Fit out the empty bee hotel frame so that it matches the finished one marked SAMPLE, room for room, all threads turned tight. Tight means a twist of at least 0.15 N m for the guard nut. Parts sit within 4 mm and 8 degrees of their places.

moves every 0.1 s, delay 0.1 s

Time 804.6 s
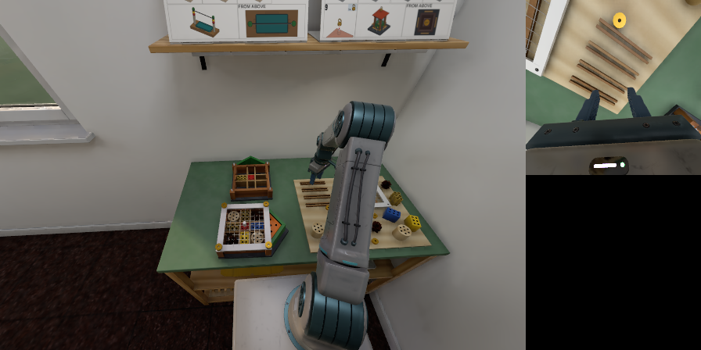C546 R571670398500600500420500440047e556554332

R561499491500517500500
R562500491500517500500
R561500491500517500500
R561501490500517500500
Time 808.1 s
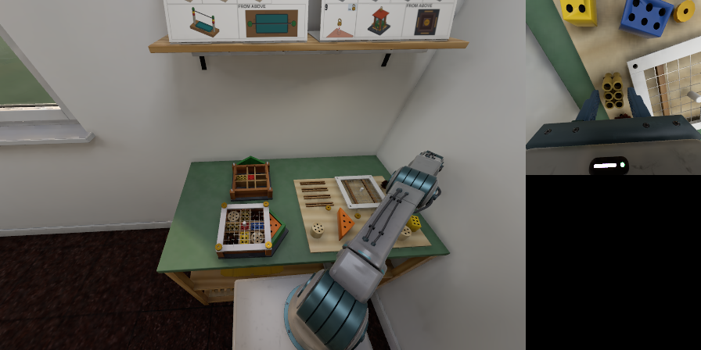C546 R665683383500600500402500520047e601598329

R500500500500500500475
hold
hold
hold
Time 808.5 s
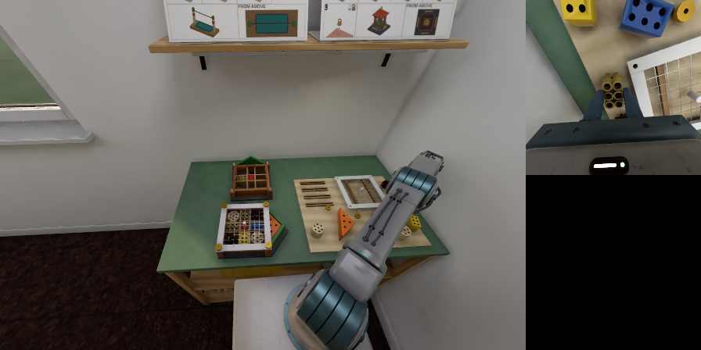C546 R665683383500600500402500520032e601598329

R500495500
R500485500
R491476501
R476473502500499500500
R459476504500498500500
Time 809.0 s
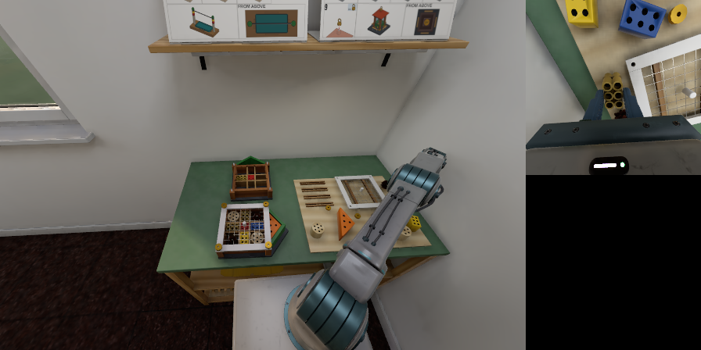C546 R662676383500600500402500520032e597588329

R446482505500497500500
R439487506499497500500
R437490506499498500500
R437492506500498500500e461467503
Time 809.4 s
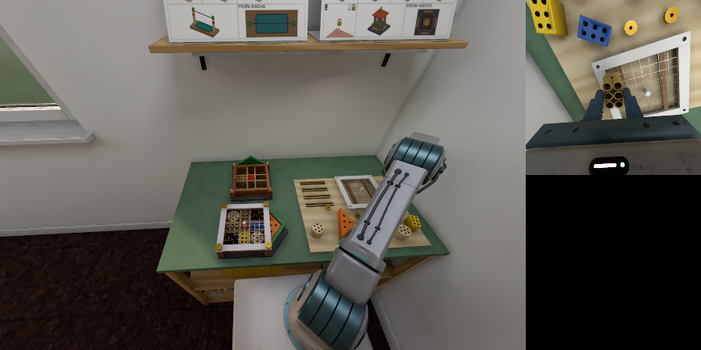C546 R643669385500600500401500516032e586572329

R438492506500497500500
R437493506499497501500
R437493506499497501500
R438494505
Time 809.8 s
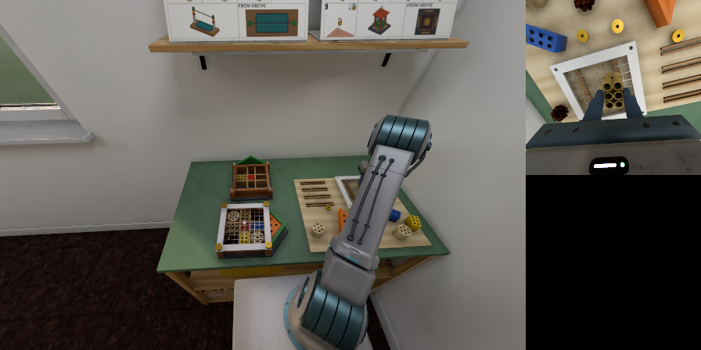C546 R613665388500600500401500512032e566556330

R437494505500498500500
R437495506500497500500
R438495506500497500500
R438495506500497501500
